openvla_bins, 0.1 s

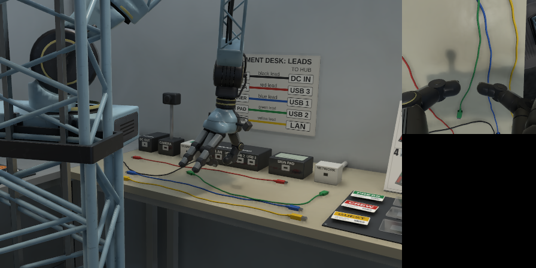R 59 93 1329, -8 98 20, -75 8 -66, 27, tips 0 -26 158, 30 125 157, 0 24 160, -30 124 158. Camera 419, 2 -98 -19

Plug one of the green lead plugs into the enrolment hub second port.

116 127 144 128 135 128 45 128 128 128 128 128 128 128 128 128 128 128 128
